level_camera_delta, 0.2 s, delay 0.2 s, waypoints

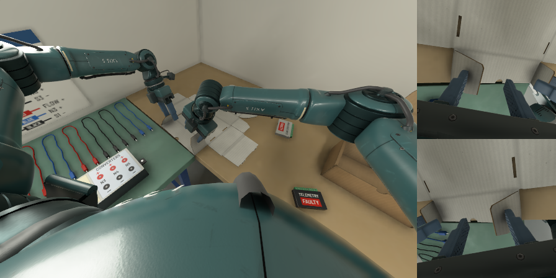R -55 394 343, -28 93 25, 67 38 -64, 60. L -157 395 438, 27 93 -25, 67 -37 -64, 60. Base. Head 14 52. Camera 460, 0 78 62, 100 0 0

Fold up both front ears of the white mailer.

R492526506505500504499 L508528492495500495500 B500500500
